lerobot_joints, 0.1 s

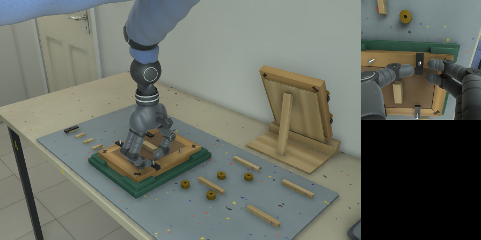R joints 106 40 -125 115 -63 0 -18, 674 -232 65, 0 0 -100, -100 2 0, 23, tips 0 -24 159, 15 21 160, -15 21 160. Torso joints 718. Base. Camera 153 -921 614, 61 66 -44, 73 -68 -1
{"j1.pos": 105.5, "j2.pos": 40.0, "j3.pos": -125.1, "j4.pos": 114.8, "j5.pos": -62.5, "j6.pos": 0.5, "j7.pos": -17.5, "grip.pos": 15, "thumb_x.pos": 0.0, "thumb_y.pos": -24.4, "thumb_z.pos": 159.0, "index_x.pos": 15.2, "index_y.pos": 21.4, "index_z.pos": 160.1, "middle_x.pos": -15.2, "middle_y.pos": 21.3, "middle_z.pos": 160.3, "t1.pos": 718.2, "forward.pos": 0.0, "left.pos": 0.0, "turn_left.pos": 0.0}

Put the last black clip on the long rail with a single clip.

{"j1.pos": 105.2, "j2.pos": 36.5, "j3.pos": -121.9, "j4.pos": 115.5, "j5.pos": -64.9, "j6.pos": 1.2, "j7.pos": -4.0, "grip.pos": 17, "thumb_x.pos": 0.0, "thumb_y.pos": -24.6, "thumb_z.pos": 159.0, "index_x.pos": 15.2, "index_y.pos": 23.3, "index_z.pos": 160.0, "middle_x.pos": -15.2, "middle_y.pos": 23.2, "middle_z.pos": 160.3, "t1.pos": 718.2, "forward.pos": 0.0, "left.pos": 0.0, "turn_left.pos": 0.0}
